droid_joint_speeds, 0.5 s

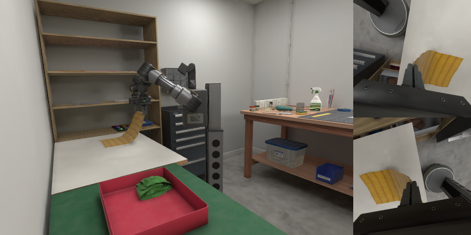R joints 128 21 -122 93 -72 34 37, 550 -209 229, 0 0 -100, -86 -51 0, 2. L joints 127 -4 -104 95 -69 35 132, 447 -32 229, 0 0 -100, 86 51 0, 2. Torso joints 645. Base. Camera 163 1585 461, 1 -99 -17, -100 -1 -3

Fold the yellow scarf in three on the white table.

[0.45, -0.26, -0.38, -0.35, -0.01, 0.61, -0.33, 0.99, 0.47, -0.08, -0.14, -0.36, -0.05, 0.60, -0.32, 0.95, -0.002, 0.000, 0.000, 0.000]
